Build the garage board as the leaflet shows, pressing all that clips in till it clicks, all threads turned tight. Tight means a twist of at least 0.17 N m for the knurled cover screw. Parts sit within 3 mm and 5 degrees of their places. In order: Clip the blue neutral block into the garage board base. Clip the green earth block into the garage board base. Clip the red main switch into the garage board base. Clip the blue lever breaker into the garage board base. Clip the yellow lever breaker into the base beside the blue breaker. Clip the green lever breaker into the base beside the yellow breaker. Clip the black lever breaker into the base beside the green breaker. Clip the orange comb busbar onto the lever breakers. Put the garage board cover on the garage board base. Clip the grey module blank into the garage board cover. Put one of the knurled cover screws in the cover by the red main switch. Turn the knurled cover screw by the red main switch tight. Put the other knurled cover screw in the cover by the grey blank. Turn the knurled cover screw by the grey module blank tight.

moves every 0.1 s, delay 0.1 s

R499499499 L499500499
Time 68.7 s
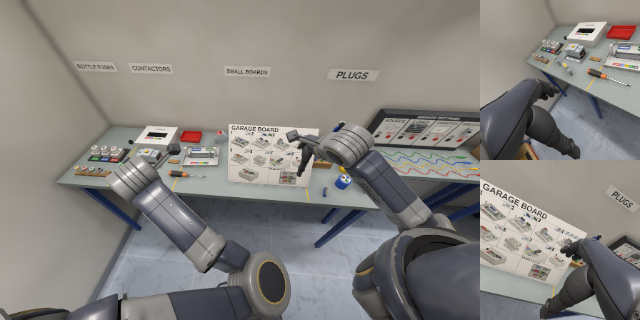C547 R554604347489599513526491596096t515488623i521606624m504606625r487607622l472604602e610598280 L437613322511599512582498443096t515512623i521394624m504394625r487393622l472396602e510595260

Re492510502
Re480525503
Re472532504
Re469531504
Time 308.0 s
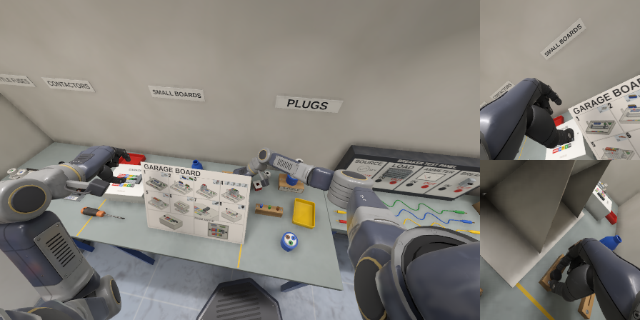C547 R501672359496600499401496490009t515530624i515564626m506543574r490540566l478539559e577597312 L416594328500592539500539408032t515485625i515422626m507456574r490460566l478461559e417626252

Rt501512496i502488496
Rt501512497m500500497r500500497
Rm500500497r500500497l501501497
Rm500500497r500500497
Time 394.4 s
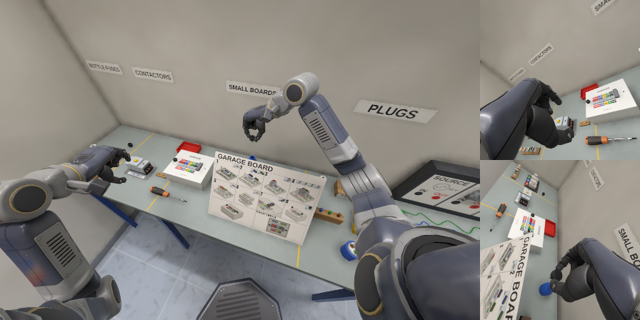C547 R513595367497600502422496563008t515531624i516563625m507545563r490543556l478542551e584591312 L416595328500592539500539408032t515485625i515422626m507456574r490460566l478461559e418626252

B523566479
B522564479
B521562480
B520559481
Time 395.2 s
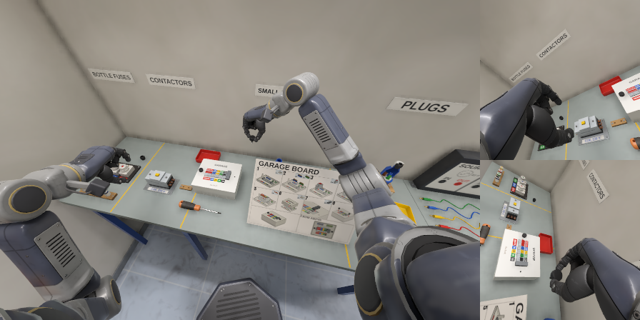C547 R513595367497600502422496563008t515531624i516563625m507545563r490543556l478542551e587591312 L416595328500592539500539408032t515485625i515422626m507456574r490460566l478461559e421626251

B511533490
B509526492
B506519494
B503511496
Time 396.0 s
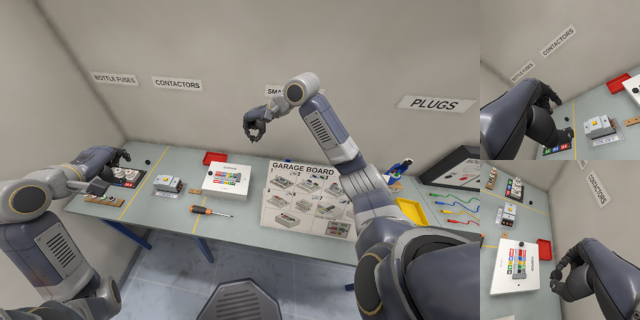C547 R513595367497600502422496563008t515531624i516563625m507545563r490543556l478542551e584591312 L416594328500592539500539408032t515485625i515422626m507456574r490460566l478461559e417626252

hold
R498501499
R499506499500503500500
R499513498500507500500
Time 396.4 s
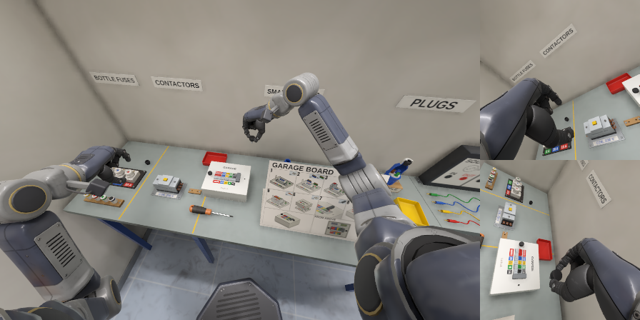C547 R513596367497600502423496563008t516531624i516563625m507545563r490543556l478542551e584591312 L416595328500592539500539408032t515485625i515422626m507456574r490460566l478461559e418626251

R498521498500511500500
R497528499500514500500
R496532499501516500500
R495534499501517500500
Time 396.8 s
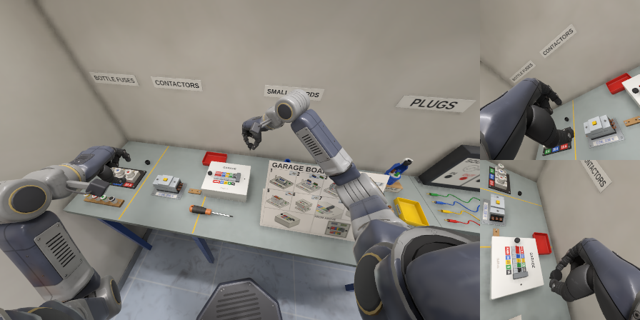C547 R511608367497600503438496578008t516531624i516563625m507545563r490543556l478542551e583600307 L415595328500592539500539408032t515485625i515422626m507456574r490460566l478461559e417626251

R495536498500518500500
R495536498500518500500e492517489
R495535499500517499500
R495535499501517499500
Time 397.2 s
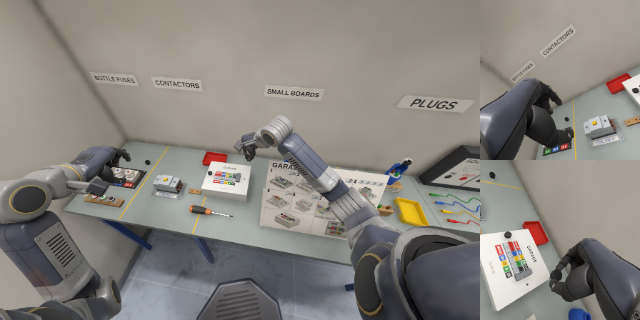C547 R510622367498600503458496591008t516531624i516563625m507545563r490543556l478542551e580607303 L416595328500592539500539408032t515485625i515422626m507456574r490460566l478461559e418627251

R495538498501518500500
R496539499500517500500
R497540499500513499500e490514490
R498539499501509499500e493512489
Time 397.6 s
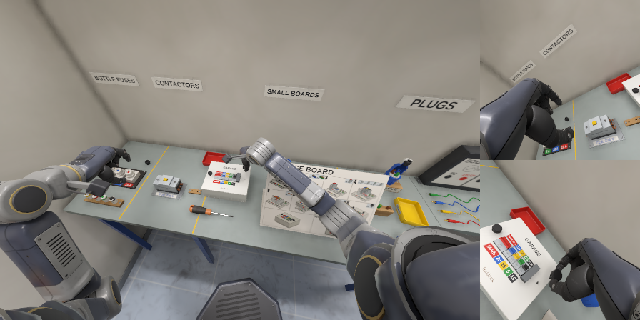C547 R507639367499600503482496598008t516531624i516563625m507545563r490543556l478542551e575615298 L416595328500592539500539408032t515485624i515422626m507456574r490460566l478461559e418627251

R499531499501505500500e495510490
R500521499e498506493
R501510499
hold
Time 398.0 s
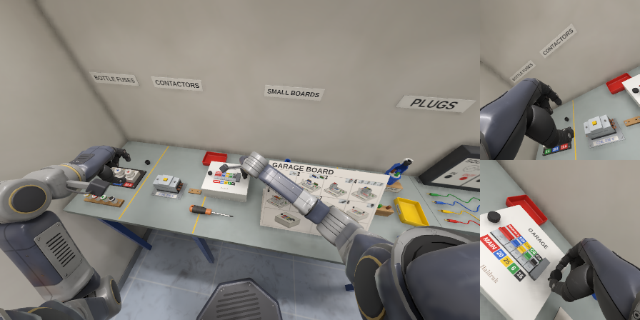C547 R507651367500600504488496599008t516531624i516563625m507545563r490543556l478542551e573619293 L416595328500592539500539408032t515485625i515422626m507456574r490460566l478461559e417626252

hold
R501499499
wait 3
R501499499
hold
hold
R502502499
R503506500t500512497
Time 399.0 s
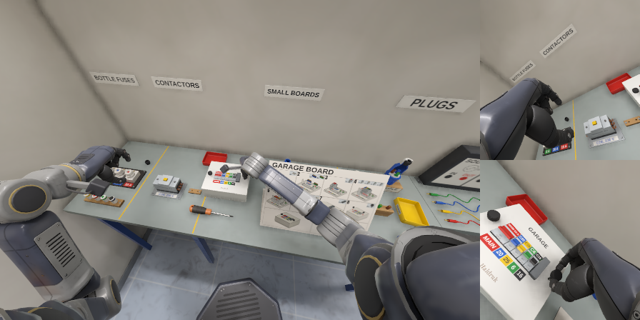C547 R507651367500600504488496599008t516531624i516563625m507545563r490543556l478542551e573619293 L416595328500592539500539408032t515485625i515422626m507456574r490460566l478461559e417626252

R502507500
R501505500
R501504499
R501505499
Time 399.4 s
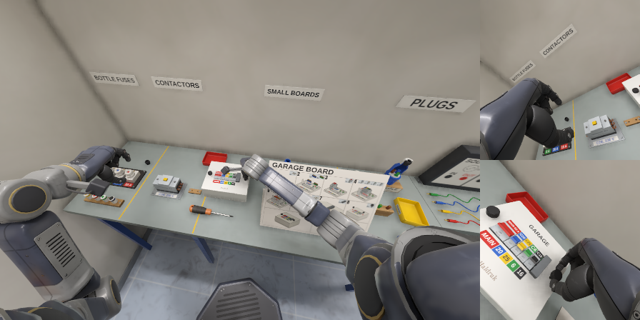C547 R508654367500600504488496599008t516531624i516563625m507545563r490543556l478542551e573620292 L416595328500592539500539408032t515485625i515422626m507456574r490460566l478461559e417626252

R501505499
R500504499
R500503499
R501501499
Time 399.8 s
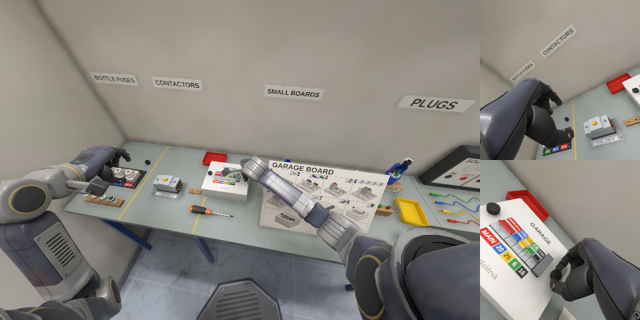C547 R507656367500600504488496599007t515531624i516563625m507545563r490543556l478542551e573620291 L416595328500592539500539408032t515485625i515422626m507456574r490460566l478461559e417626252

hold
hold
Re504495505
Re511487512
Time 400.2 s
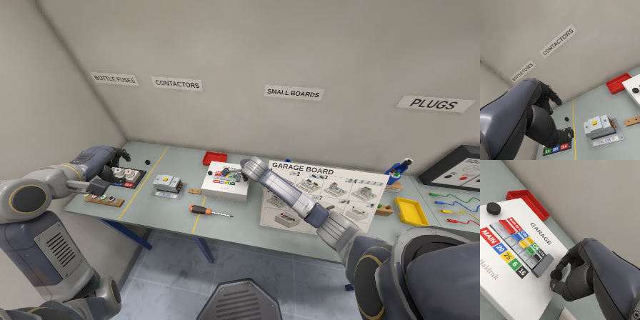C547 R507656367500600504488496599007t515531624i516563625m507545563r490543556l478542551e573620291 L416595328500592539500539408032t515485624i515422626m507456574r490460566l478461559e417626252

Re515481517
Re515478519
Re514476520
Re512475520
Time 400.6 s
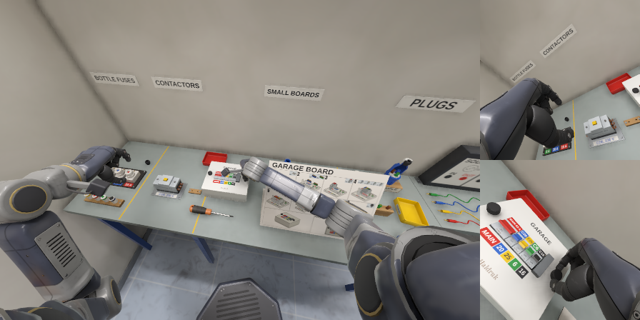C547 R507657367500600504488496599007t515531624i516563625m507545563r490543556l478542551e578613297 L416595328500592539500539408032t515485625i515422626m507456574r490460566l478461559e418627252

Re508481514
hold
hold
R501500499499510500500
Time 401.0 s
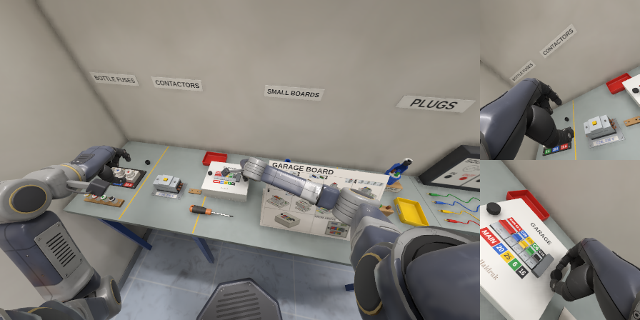C547 R507657367500600504488496599007t515531624i516563625m507545563r490543556l478542551e582606303 L416595328500592539500539408032t515485624i515422626m507456574r490460566l478461559e418626252

R500500498500522500500t502517494i502483495
R499501498500533500500t502519493i502482494e468506509
R499501498500542500500i503481494
R498500498500546500500
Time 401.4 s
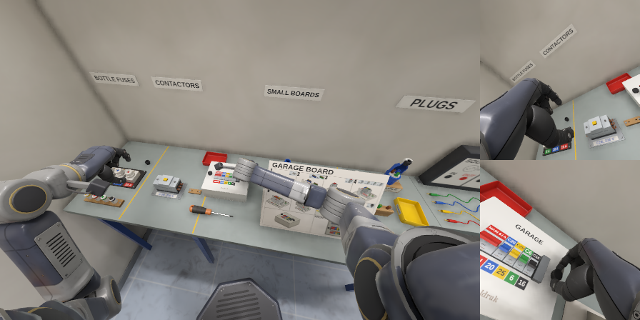C547 R507657367501600503525497597007t515532624i515563625m507545562r490543556l478542551e574608305 L416595328500592539500539408032t515485624i515422626m507456574r490460566l478461559e417627252

R498500499500547500500e449495514
R498500499500547499500
R498500499500546499500
R498500499500541500500
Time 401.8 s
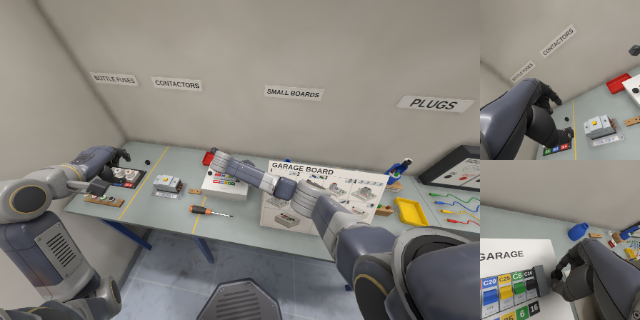C547 R507657367504600502587496550006t514532624i516563625m507545562r490543556l478542551e548606311 L416595328500592539500539408032t515485625i515422626m507456574r490460566l478461559e418627251

R499500499500533500500
R499500498500519501500
hold
R499500498500501501500t504517495
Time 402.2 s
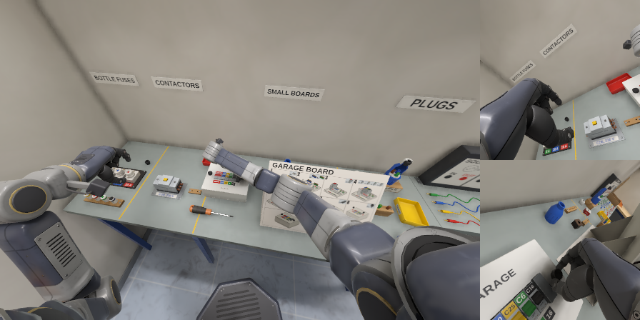C547 R507657367504600501598496520006t514533623i516564626m507545562r490543556l478542551e539602312 L416595328500592539500539408032t515485624i515422626m507456574r490460566l478461559e418627251

hold
R499500499t503513496i502485495
R501500499t501504499i501495499
R502499499500498500500t500499500i500501500
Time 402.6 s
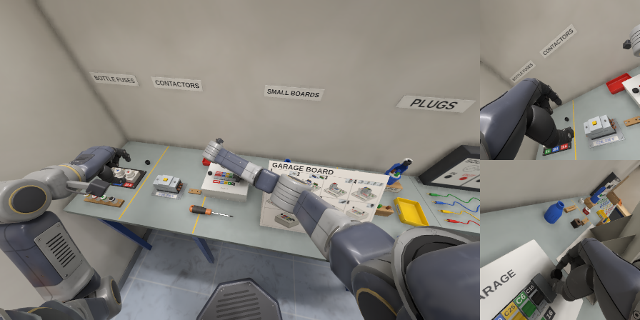C547 R507657367504600501598496520006t515533624i516564626m507545562r490543556l478542551e538602312 L416595328500592539500539408032t515485624i515422626m507456574r490460566l478461559e418627251

R503499499500491500500t500498500i500502500e511501502
R502499500500481501500t500497500i500503500
R502499499500470501500i500502500
R501498499500462500500t499498500
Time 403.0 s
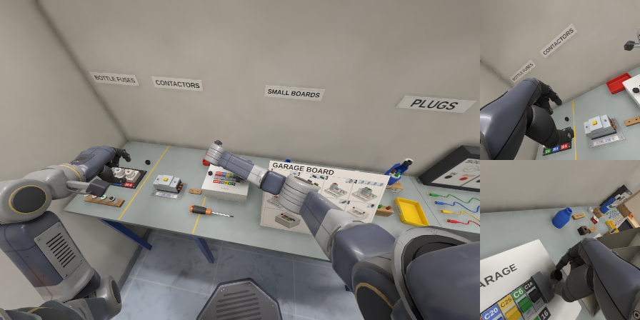C547 R508656367503600501592496539010t516530624i516566626m507545562r490543556l478542551e544604312 L416595328500592539500539408032t515485625i515422626m507456574r490460566l478461559e418627251

R501498498500458500500e542509493
R501499499500457500500
R501500499500458500500m500500501
R501499499500458500500e543501488
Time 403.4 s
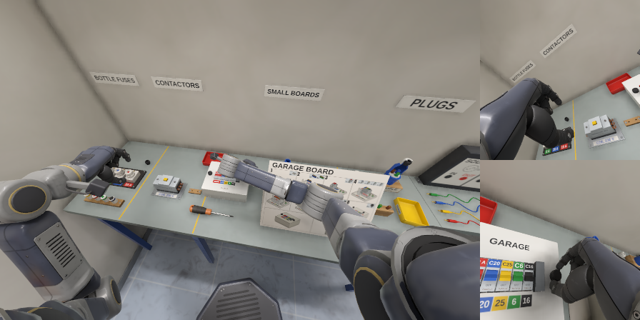C547 R507656367502600503551496586012t515529624i516567626m507545562r490543556l478542551e561608308 L416595328500592539500539408032t515485625i515422626m507456574r490460566l478461559e418627251

R501500499500458501500
R502500500500458501500m500499502r500499502l500499501e539493489
R501499500500463500500i499500500m500499504r500500503l500499504
R501499500500470500500t500499500m500499505r500500503l500499503
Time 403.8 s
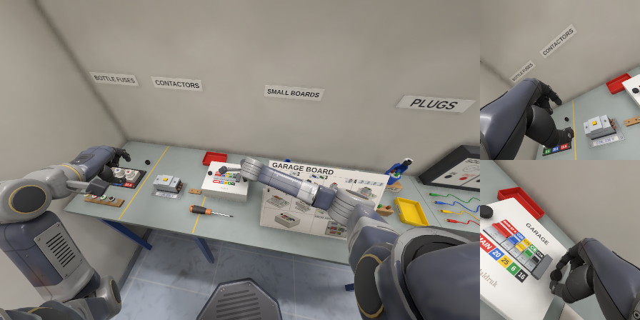C547 R507656367500600504490496599012t515529624i516567626m507544564r490542557l478541551e579607303 L416595328500592539500539408032t515485625i515422626m507456574r490460566l478461559e417627252

R501499500500483501500r500500503l500500503
R501499500500494501500
Rm500500502r500500502
Rm499501503r500500502l500500502
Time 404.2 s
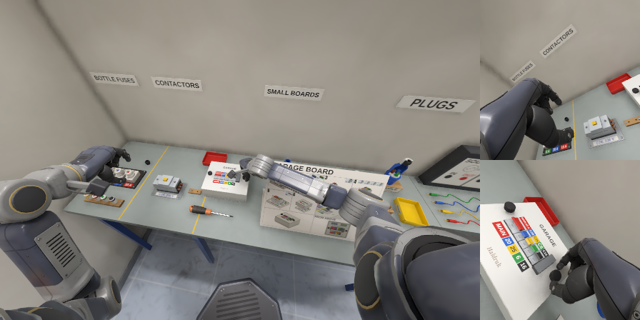C547 R507656367498600504469496595012t515528624i515567626m507543569r490542560l478541555e586605301 L416595328500592539500539408032t515485624i515422626m507456574r490460566l478461559e417626251

Rt500503501i500495500m499500505r500498505l501498505
Ri500494500r500498505
Rt500504500i500493499m500500503
R500500500t500500499i500495500
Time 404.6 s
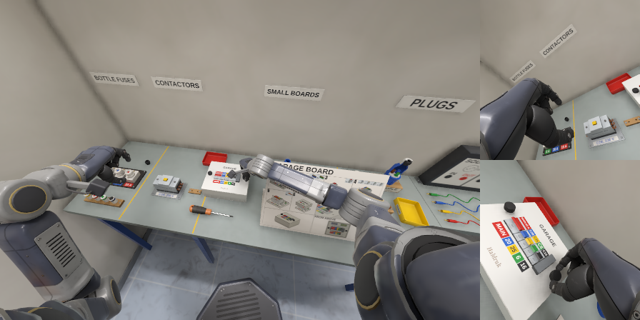C547 R507656367498600504469496595009t515529625i515563626m506543573r490540566l479539559e586605301 L416595328500592539500539408032t515485625i515422626m507456574r490460566l478461559e417627251

Rt501509498i501491498m500501500r500500499l500500499
Rt502517495i503485495m500500497r500500497l501500497
Rt502523493i503480492
R500499499500501500500i503481492m500500497r500500497l501501497
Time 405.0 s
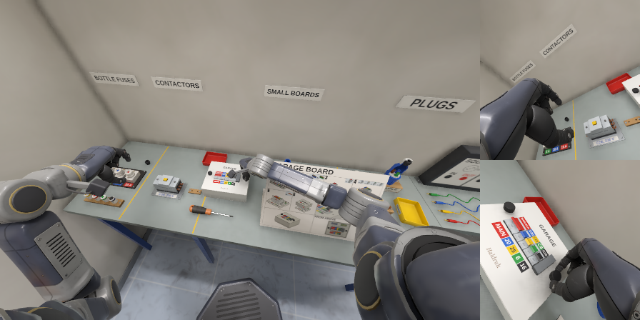C547 R507656367498600504469496595008t515530625i516561626m506544572r490540564l479539558e586605302 L416595328500592539500539408032t515485625i515422626m507456574r490460566l478461559e417627251

R500499499500502500500t502523492m500500497r500500497l501500497
R500499499500509500500m500500497r500500497l500500498e493501503
R500499498500518500500t503522493m500500497r500500497l500500498
R499500498500529500500
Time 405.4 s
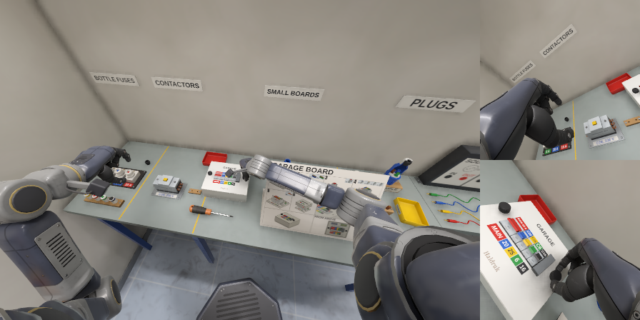C547 R507656367499600503479497598007t514531624i515561625m506544569r490540561l479539555e584605302 L415595328500592539500539408032t515485625i515422626m507456574r490460566l478461559e417627251

R499500498500538499500i504480493m500500497r500501497l500501498e465509510
R499500498500542499500
R498500498501543499500
R498500498500543500500i502479492m500500497r499501498l500501499e454497514
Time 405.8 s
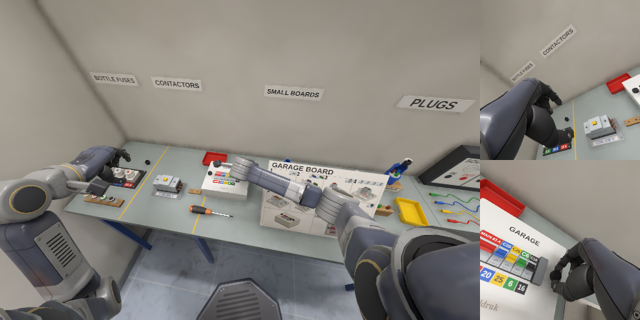C547 R507656367501600503534497594006t512531624i518561626m506544566r491541558l479540553e571609305 L415595328500592539500539408032t515485625i515422626m507456574r490460566l478461559e417627251

R498500499500543500500
R498500499500542499500t508520493m500501498l500501499
R498500499500541499500m500501499r500502499l500501499
R498500498500537500500
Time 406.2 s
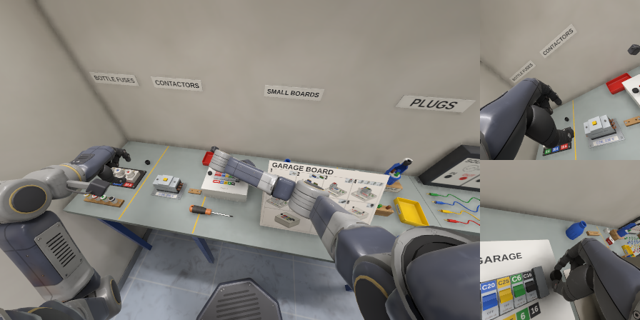C547 R507656367504600502584496554006t512532624i518562626m506545563r490542556l478541551e552607310 L416595328500592539500539408032t515485624i515422626m507456574r490460566l478461559e417626252

R498499498500531501500
R498499499499518501500t508520493
hold
hold
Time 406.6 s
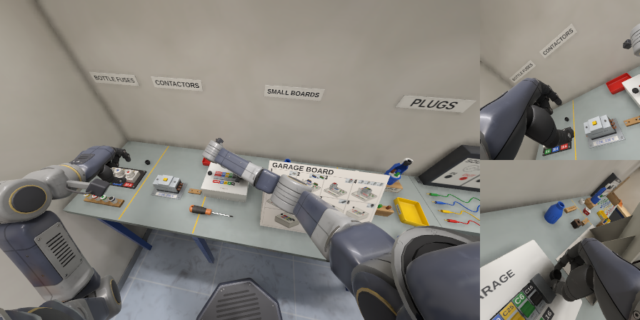C547 R507656367504600500598496520007t514532624i518562626m506545563r490543556l478542551e538603311 L416595328500592539500539408032t515485625i515422626m507456574r490460566l478461559e418626251

hold
R500499500t505515496i500483494e501496503
R501499500500498500500t502505499i500494499
R501499500500491500500t499500500i500501500
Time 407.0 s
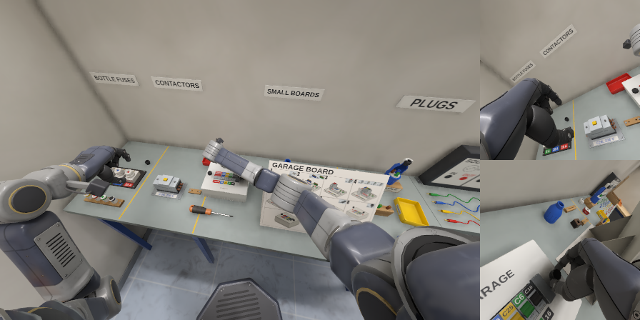C547 R507656367504600500598496521007t515531624i517562626m506545563r490543556l478542551e538602312 L416595328500592539500539408032t515485624i515422626m507456574r490460566l478461559e417626251

R501499500500481501500t499499500i501502500
R501499500500470501500t499497500i501503500
R502499499500462500500t500496500i501503500
R502500498500458500500e543510492
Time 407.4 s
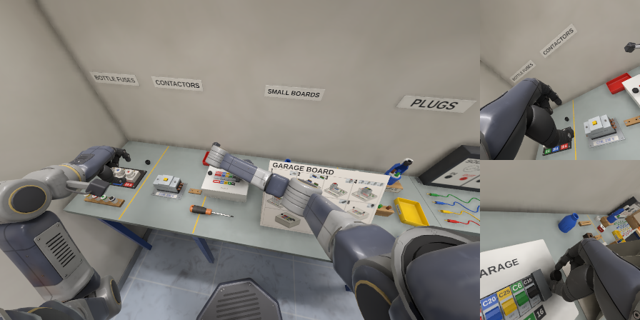C547 R507656367503600502585496552012t514529625i518566626m506545563r490543556l478542551e547605311 L416595328500592539500539408032t515485625i515422626m507456574r490460566l478461559e418626251

R501500499500457501500t500499499i499501499m500499505r500499502l500499501
R501500499500458501500i498500499m500498507r500498506l501498505e544504489
R501500498500458500500t501500500i498500499m500498508r500498504l500498504
R501500498500457500500i498500500m500500506r500497504l501499506e542498488
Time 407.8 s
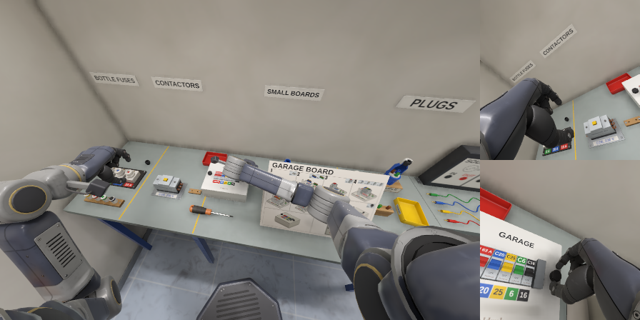C547 R507656367502600503536496593013t514527624i517567626m506543568r490541559l478540554e566609307 L416595328500592539500539408032t515485624i515422626m507456574r490460566l478461559e418627251

R501499500500458501500m500500502r500499505
R501499501500463501500i499499500m500500502l501499504
R501499500500470500500m500500502r500501503l500500502e523488497
R501499500500483500500r500500502l500500501
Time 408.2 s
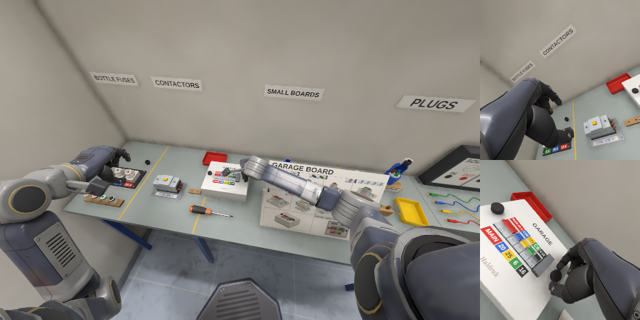C547 R507656367499600504474496596013t515527624i515567626m506543573r490540565l479539559e584606302 L415595328500592539500539408032t515485625i515422626m507456574r490460566l478461559e417626252

Rr500500501
hold
hold
Rt500505500i500494500
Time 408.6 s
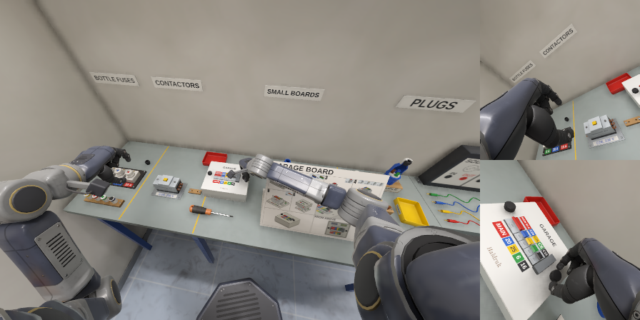C547 R507656367499600504469496595013t515527624i515567626m506543574r490540566l479539560e585605302 L416595328500592539500539408032t515485624i515422626m507456574r490460566l478461559e418627251

hold
R500499500t500505500i501494500
Rt500503499i501496499
Rt501511497i502489497m500500498r500500498l500500498
R500500499t502518494i503483494m500500497r500500497
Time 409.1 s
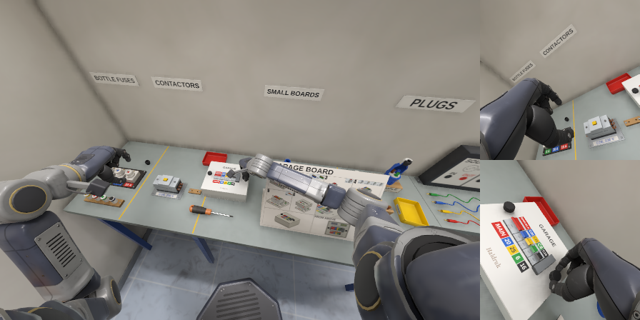C547 R507656367499600503469496595009t515529625i516562626m506543574r490540566l479539560e585605302 L416595328500592539500539408032t515485625i515422626m507456574r490460566l478461559e417627251

Rt502521493i503481493m500500497r500500497l501500497
Rt502522493i503480493m500500497r500500497
R499499499500505500500t502521493i503480492m500500497r500500497l501501498
R499499499500513500500m500500497r500500497l501501498
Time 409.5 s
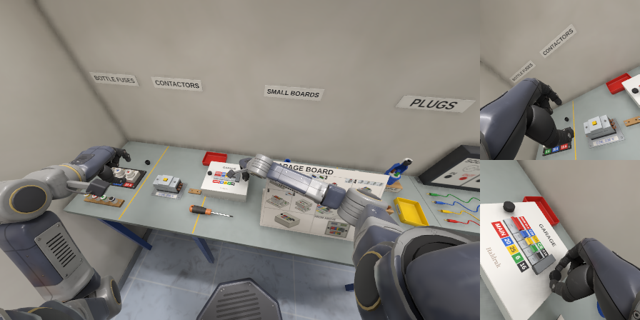C547 R507656367499600503470496595007t515530624i516561626m507543570r490540562l479539556e585605302 L415595328500592539500539408032t515485625i515422626m507456574r490460566l478461559e417627251

R499500498500523500500m500500497r500500497l500500498
R498500497500534500500m500500497l500500498e471509507
R498500498500541500500t505521493m500500497r500501497l500500498
R498500498501543500500
